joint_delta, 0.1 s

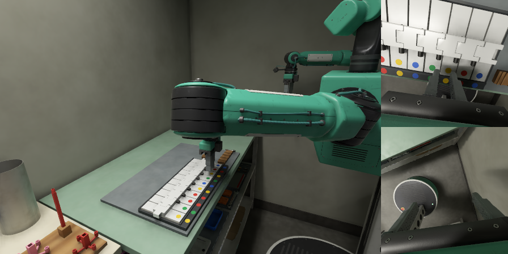R joints 24 111 -8 126 -64 92 -149, 361 -451 267, 0 0 -100, 0 -100 0, 110. L joints 108 57 -119 124 -90 74 -105, 470 265 66, 0 1 -100, 18 -98 -1, 21. Torso joints 558. Base. Camera 84 869 465, 59 -75 -30, -79 -61 -4

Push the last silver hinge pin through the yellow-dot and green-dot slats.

R502499496501499499500500 L478399527487510485587500 T501 B500500500
